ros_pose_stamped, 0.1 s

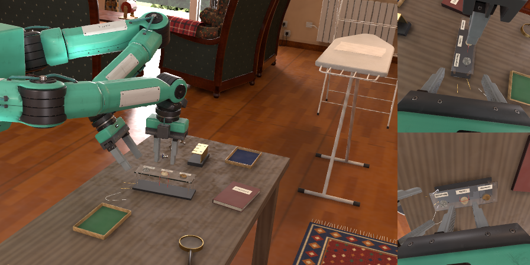R 578 239 106, 0 0 -100, 97 23 0, 36. L 481 221 81, 62 14 -77, 22 -98 0, 80. Camera 1233 -990 742, -38 85 -37, 89 44 8
right_pose: {position: {x: 0.5780, y: 0.2387, z: 0.1062}, orientation: {x: -0.620, y: -0.785, z: 0.002, w: 0.000}}
right_gripper: {position: 0.0361}
left_pose: {position: {x: 0.4808, y: 0.2209, z: 0.0811}, orientation: {x: -0.935, y: -0.103, z: -0.337, w: 0.039}}
left_gripper: {position: 0.0800}

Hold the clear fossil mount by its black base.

right_pose: {position: {x: 0.5788, y: 0.2395, z: 0.0975}, orientation: {x: -0.620, y: -0.785, z: 0.002, w: 0.001}}
left_pose: {position: {x: 0.4889, y: 0.2242, z: 0.0608}, orientation: {x: -0.935, y: -0.103, z: -0.337, w: 0.039}}
